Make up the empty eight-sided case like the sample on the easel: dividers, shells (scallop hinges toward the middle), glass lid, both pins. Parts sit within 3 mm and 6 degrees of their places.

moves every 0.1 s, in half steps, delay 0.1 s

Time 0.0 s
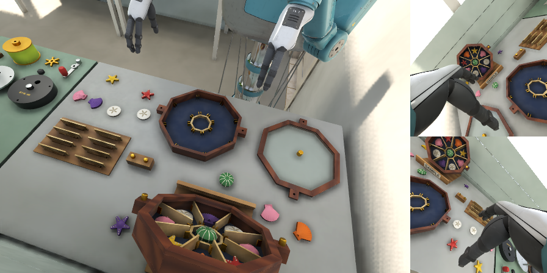C557 R460594401500600500462500408096t515488623i521606624m504606625e465569492 L545578354500600500538500592096t515512623i521394624m504394625e598583397

hold
R500504500 L500504500e505502494
R500514500e497510500 L500514500e507512488
R500526500e497522500 L500526500e503526492
R500538500e497534500 L500538500e496538502
R500548500e499540502 L498548499e496546509
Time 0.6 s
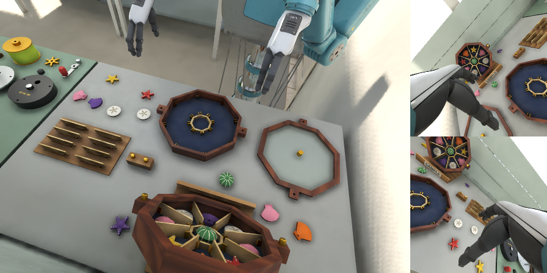C557 R461599401500600500462500408096t515488623i521606624m504606625e465573492 L545583354500600500538500592096t515512623i521394624m504394625e599588396

R500554500e500544503 L500556497e499550512
R500552500e502544501 L500558497503500500500e501550506
R500546500e500542500 L498554499e500546500
R500542500e498540499 L500550497503500500500e498544499
R500538500e497538498 L500546497501500498500e497544498
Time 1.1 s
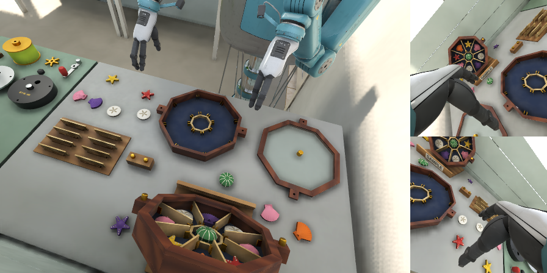C557 R461613401500600500462500408096t515488623i521606624m504606625e465585493 L545599353500600502538498592096t515512623i521394624m504394625e599601397

R500540500e497540498 L500548497502500497500e496544495
R500544500e498542499 L497554498504500498500e500546497
R500544500e498540499 L497556498e500548500
R500542500e497540498 L500552497503500500500e498546499
R500542500e498540499 L500550497503500500500e498546496
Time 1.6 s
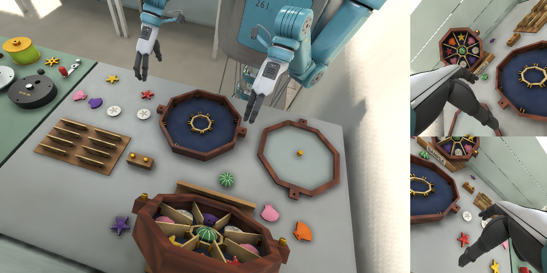C557 R461623401500600500462500408096t515488623i521606624m504606625e464595493 L545612353502600504538495592096t515512623i521394624m504394625e599614397

R500542500e498540499 L498554496504500498500e498546496
R500542500e498540499 L498556496e500546497
R500538500e498540499 L500552497503500500500e498546496
R500530500e495538496 L501540498503500500500e493544492
R500518500e497526498 L498524499e490530493
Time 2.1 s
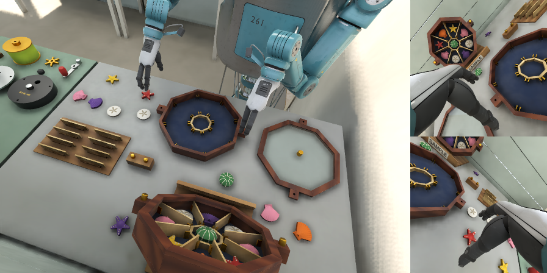C557 R461633401500600500462500408096t515488623i521606624m504606625e464606493 L545625352503600507538492592096t515512623i521394624m504394625e598626395

L498510499
hold
hold
hold
L500502500
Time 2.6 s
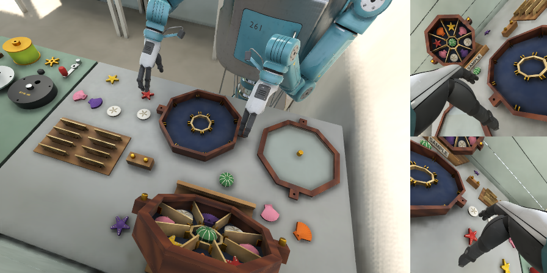C557 R461634401500600500462500408096t515488623i521606624m504606625e464607493 L545626352503600507538492592096t515512623i521394624m504394625e597627395

hold
B500495502
B499483507
B498469513
B497456518
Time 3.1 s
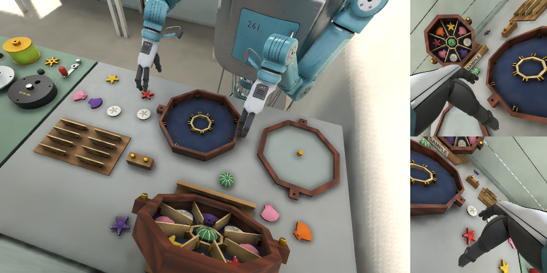C557 R456634401500600500464500407096t515488623i521606624m504606625e457607493 L541626354502600507536492593096t515512623i521394624m504394625e592627399

B497447522
B497443524
B497442524
B497446523
B498453520
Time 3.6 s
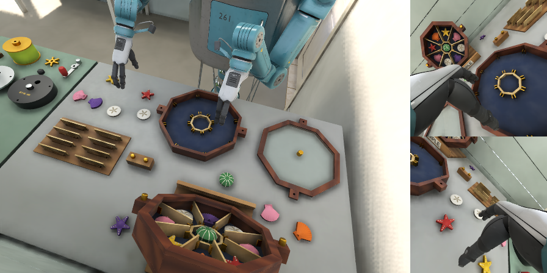C557 R432634404500600500472500404096t515488623i521606624m504606625e426607495 L521626365502600507528492596096t515512623i521394624m504394625e569627413

B498465515
B499478509
hold
hold
hold
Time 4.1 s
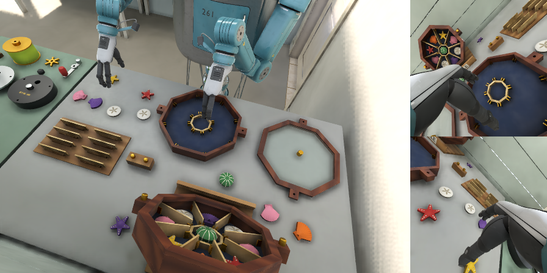C557 R424634404500600500475500403096t515488623i521606624m504606625e415607495 L514626368502600508525492597096t515512623i521394624m504394625e561627418

hold
hold
hold
hold
R492494474t500503501i500497501m500497500 L517498490500506500500e524502485
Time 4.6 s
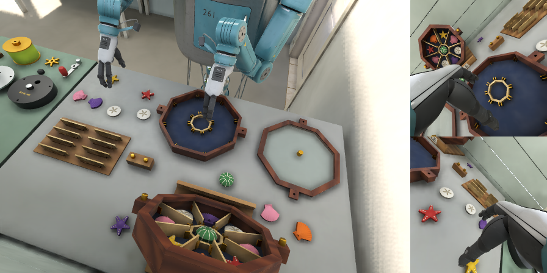C557 R425634404500600500475500403096t515488623i521606624m504606625e415607495 L515626367502600508525492596096t515512623i521394624m504394625e561627417

R485490446t500508501i500492501m500491500 L537496480499512502500e552502467
R489492414t500512501i500489501m500488500 L566496465498520503500e590500450
R496496392500502500500t500512500i500488500m500488500 L589496455498528503500e622494441
R500498380t500511500i500489500m500488500 L607492448499534502500e642482444
R503498377t500512500i500489500m500488500 L613490443498536503500e632476467
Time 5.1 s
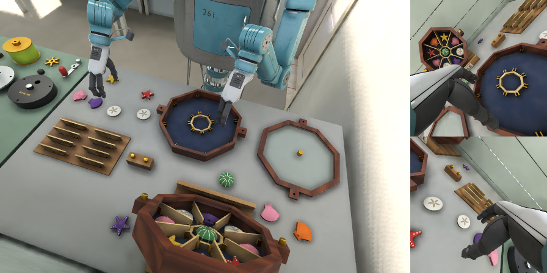C557 R422633381500600501474501403072t515503624i521590626m504591625e411610470 L533625358502600505544494589096t515512623i521394624m504394625e586626405

R501498378t500514500i500489500m500488500 L613490443498538503500
R500500377t500512500i500489500m500488500 L614492445498538503500
R500500377497502500500t500511500i500488500m500488500 L615492444498538503500
R503500377t500509500i500488500m500488500 L613492443498536503500
R501500378t500509500i500487500m500488500 L609492445497536500500e560464490
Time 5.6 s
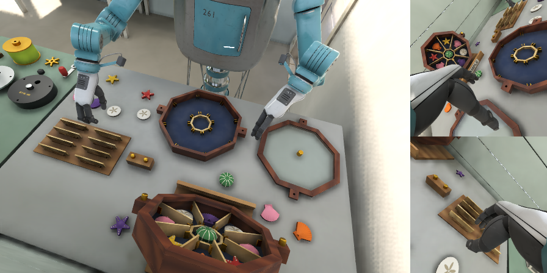C557 R423633349500600501473501404036t515521625i521572626m504572625e419609440 L564622343500600502572498569096t515512623i521394624m504394625e612618403

R501502378t500510500i500494500m500495500 L604492448497534500500e546464485
R501506383t500505500i500494500m500495500 L583494460497528500500
R501512393t500504500m500497500 L559496472497520500500
R499524424497502500500t500502499i500497499m500498499 L536496482498512499500
R500536457t501508498i500494498m500497499 L520498490498506499500
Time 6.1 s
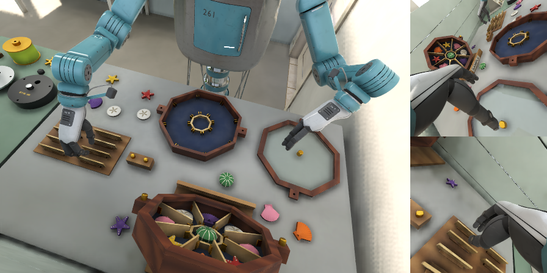C557 R423635321500600501473501404018t515529624i521562626m504563625e431598416 L583621333500600500586500552096t515512623i521394624m504394625e621611400

R500528483t500501500i500499500m500499500 L508500496
R501512496t500504499i500498499m500498499
R500502500500500500500t500507498i500496499m500497499
Rt500499501i500503501m500501501
Ri500504501m500502501
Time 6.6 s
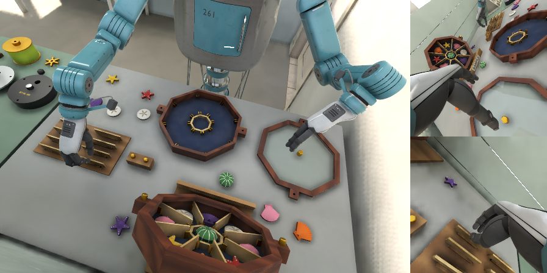C557 R423638319500600500472500404011t516535623i521560625m504561625e433597414 L584621333500600500586500551096t515512623i521394624m504394625e621610400

R500500500
R500498500e497510500 L500498500e499506494
Re493522500 Le501514488
Re490530497 Le502520484
Re488532496 Le502522481
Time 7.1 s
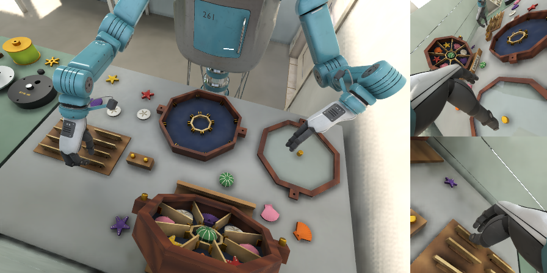C557 R423638319500600500472500404015t515532625i521562625m504563625e432601414 L584621332500600500586500551096t515512623i521394624m504394625e621613398

Re486534495 Le503524480
Re488534493 Le504524478
Re488532493 L500500500e503522480
R500500500e490526493 L500500500e502518481
Re494520495 Le501514486
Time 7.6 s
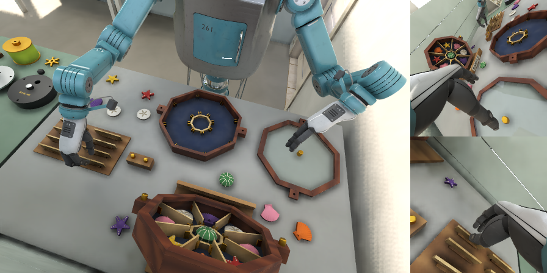C557 R423638319500600500472500404015t515532625i521562625m504563625e429609412 L584621333500600500586500551096t515512623i521394624m504394625e622619393

R500502500 L500502500
hold
R500500500 L500500500
hold
hold
R500518500
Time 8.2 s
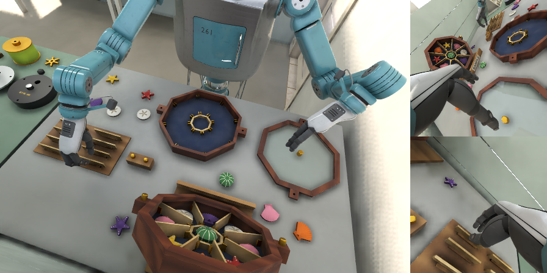C557 R423638319500600500472500404015t515532625i521562625m504563625e429610412 L584621333500600500586500551096t515512623i521394624m504394625e622620392

R502534501
R502540501
R500534500
R500520500
hold
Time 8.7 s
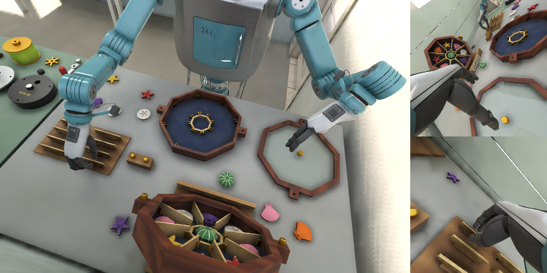C557 R423646319500600500472500404016t515532625i521562625m504563625e430613413 L584621333500600500586500551096t515512623i521394624m504394625e622620392

hold
hold
R500500500498502499500t500506500i500496500m500495500
hold
Rt500506500i500496500m500495500
Rt500506500i500495500m500495500
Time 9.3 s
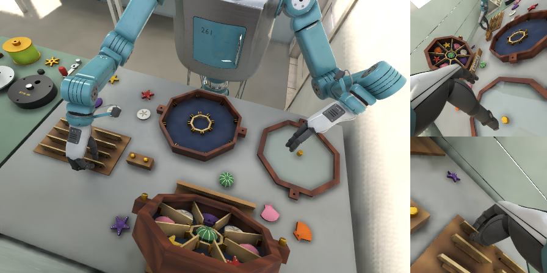C557 R423646319500600500472500404007t516537625i521559625m504558625e430614413 L584621333500600500586500551096t515512623i521394624m504394625e622620392

Rt500505500m500495500
Rt500505500i500495500m500495500
Rt500504499i500499500m500499500
Rt500510496i500496498m500498498
Rt501516494i499493497m500496497
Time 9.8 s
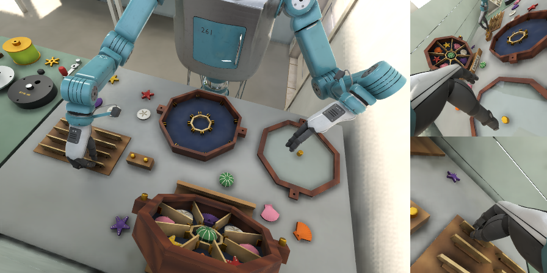C557 R423646319500600499472500404001t515539626i521555626m504555626e430614413 L584621333500600500586500551096t515512623i521394624m504394625e622620392

R500496500502498501500t502518492i499490495m500494496
R500472500502494501500t502517493i499490496
R501446498500486500500m501493497
R510426503500468497500
R525422506500450497500i499489496m501494498
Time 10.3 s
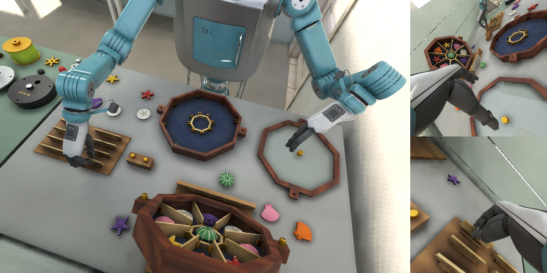C557 R424639319500600500479500402000t516541624i521555625m504555625e428610412 L584621332500600500586500551096t515512623i521394624m504394625e622620392

R558446516500440497500
R591476526500438497500
R610494530500438497500
R616500532500438497500
R619502532501436496500
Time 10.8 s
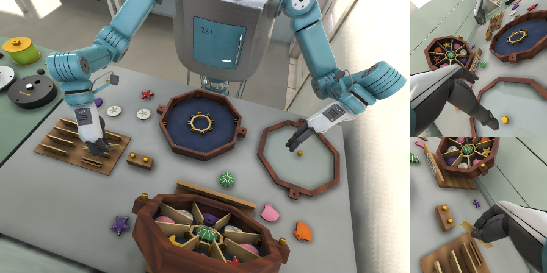C557 R444629325502600500533499406000t516541624i520555625m505555626e428610412 L584621333500600500586500551096t515512623i521394624m504394625e622620392

R620502533499436494500
R619502532498438496500
R618502533498438496500
R619500532498436496500e535496476
R617500531498438496500e532486474
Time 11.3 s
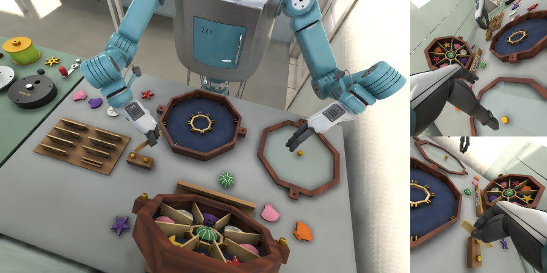C557 R475629333505600500579496439000t516541624i520555625m505555626e437612407 L584621333500600500586500551096t515512623i521394624m504394625e622620392

R614500531498438496500e542484471
R613502533498438496500e556486472
R606510529496440495500
R588520523495444496500
R554530515497456498500
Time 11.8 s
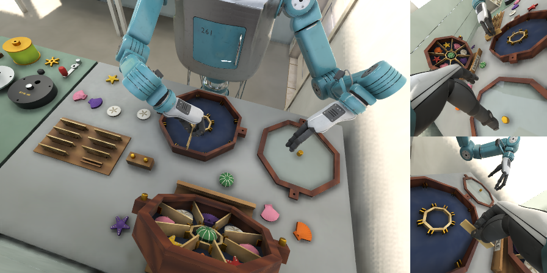C557 R504631342508600501599492491000t516541624i520555625m505555626e451608400 L584621333500600500586500551096t515512623i521394624m504394625e622620392

R522536507498468499500
R504526501498482499500
hold
R500502500
R500500500
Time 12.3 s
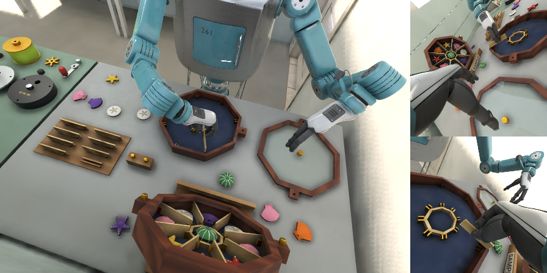C557 R509636343509600501599491512000t516541624i520555625m505555626e455607399 L584621333500600500586500551096t515512623i521394624m504394625e622620392

hold
R499500502500498500500
R499502502500494500500
R497510500500494500500
R498518499
R500522500
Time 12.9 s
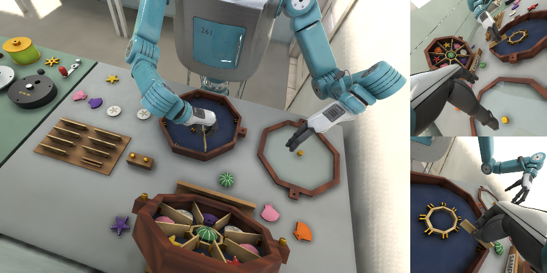C557 R509638343509600501598491515000t516541624i520555625m505555626e455607399 L584621333500600500586500551096t515512623i521394624m504394625e622620392

R501520498t501516494m500494497
R501520496e496496499
R500522497e493494500
R498522499e494500501
R500522500
